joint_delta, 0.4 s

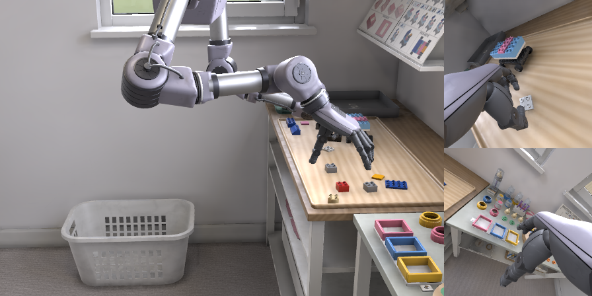R joints -24 51 126 27 -58 32, 397 -406 254, 0 0 -100, 100 0 0, 96, tips 15 -12 123, 26 105 124, 5 106 125, -16 106 122, -40 102 103. L joints -4 -1 77 -38 -60 77, 407 350 37, 0 0 -100, -47 -88 0, 21, tips 15 -21 109, 23 -71 110, 5 -44 74, -11 -40 66, -27 -38 60. Torso joints 736. Base. Camera 306 -1675 732, -13 93 -34, 99 13 -1

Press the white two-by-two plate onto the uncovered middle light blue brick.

Rt500500500 L513503431479545542501t500500500i500500500m500500500r500500499l500500499 B500500500
